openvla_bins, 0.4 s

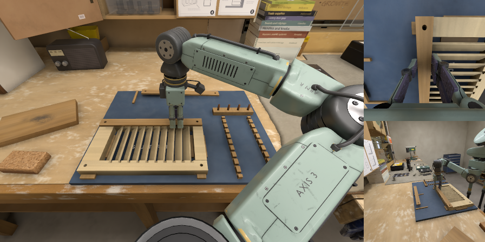R -19 -5 541, 0 72 69, 1 69 -72, 31. Base. Head 0 44. Camera 433, 0 -72 -69

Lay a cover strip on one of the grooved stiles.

128 128 128 128 128 128 98 128 128 128 128 128
